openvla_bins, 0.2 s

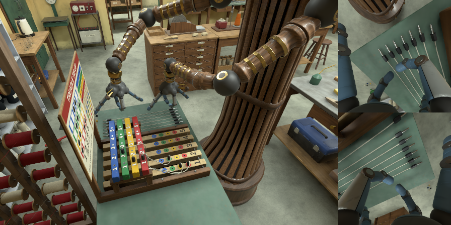R -300 -28 1205, -3 79 61, -51 -54 67, 14, tips 0 -17 163, 146 0 157, 0 17 163, -143 0 160. L -2 -51 1305, -3 79 61, 51 54 -67, 14, tips 0 17 163, 146 0 158, 0 -16 163, -146 0 158. Base. Camera 853, -1 -77 -63

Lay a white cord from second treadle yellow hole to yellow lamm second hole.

103 145 153 124 153 139 18 128 128 128 128 128 128 128 128 128 128 128 128 123 129 143 123 153 138 18 128 128 128 128 128 128 128 128 128 128 128 128 128 128 128
